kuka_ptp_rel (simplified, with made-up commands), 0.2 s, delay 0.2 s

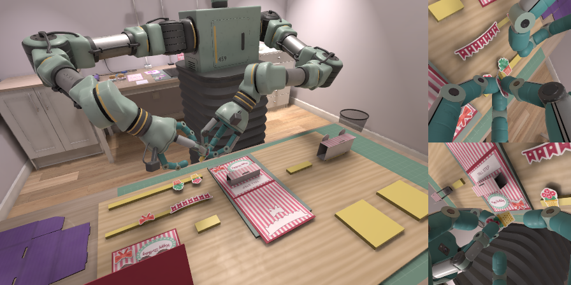R joints 97 78 -112 103 -67 70 -38, 414 -319 146, 4 69 -72, -89 -30 -34, 56, tips 0 -34 136, 32 18 139, -32 19 139. L joints 72 -3 -83 90 -125 63 -23, 410 -277 131, -2 -69 -72, -9 -72 69, 2, tips 0 10 145, 7 -4 145, -8 -4 145. Torso joints 383. Base. Camera 850 -472 459, -76 37 -53, 47 88 -6

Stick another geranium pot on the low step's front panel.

R: PTP_REL {A1 0.66, A2 -11.27, A3 -1.82, A4 -8.65, A5 -5.09, A6 3.46, A7 5.68}
R: GRIP(77.0)
R: SET_thumb({thumb_x 0.0, thumb_y -1.3, thumb_z 0.6})
L: PTP_REL {A1 5.78, A2 -1.12, A3 -4.93, A4 -1.43, A5 4.67, A6 4.64, A7 -17.24}
L: GRIP(0.0)
